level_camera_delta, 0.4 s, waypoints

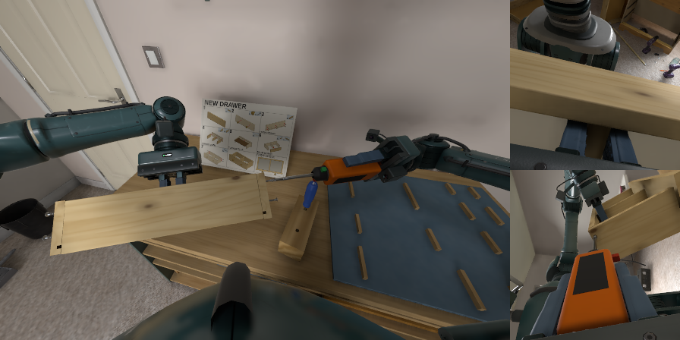R 186 240 273, -97 2 -23, -6 94 33, 42. L -155 284 196, 16 56 -82, -98 2 -18, 14. Base. Head -5 42. Camera 549, 0 67 74, 100 0 0

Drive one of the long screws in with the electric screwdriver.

R484499494499500499490 L508497502501499501486 B500500500 E499500
